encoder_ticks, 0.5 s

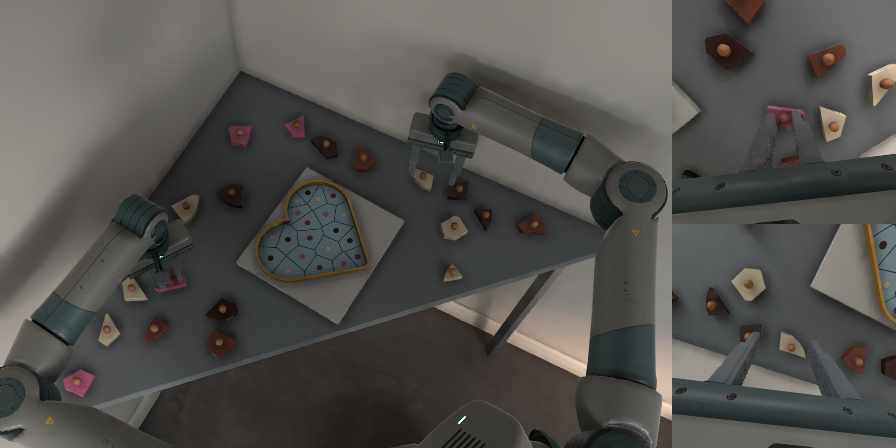R joints 97 26 -95 76 -83 89 -106, 713 -165 80, -1 0 -100, 42 91 0, 73. L joints 86 61 -86 102 88 -91 62, 588 399 33, 0 0 -100, -35 94 0, 24. Torso joints 604. Base. Camera 7 197 1374, 43 -10 -90, -17 -98 2
3149,2347,962,2910,1101,3064,845,73,3030,2736,1075,3207,3053,1009,2752,24,604,0,0,2048

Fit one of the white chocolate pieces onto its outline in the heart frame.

3128,2306,957,2824,1087,3046,846,73,3024,2736,1074,3207,3050,1015,2752,9,604,0,0,2048
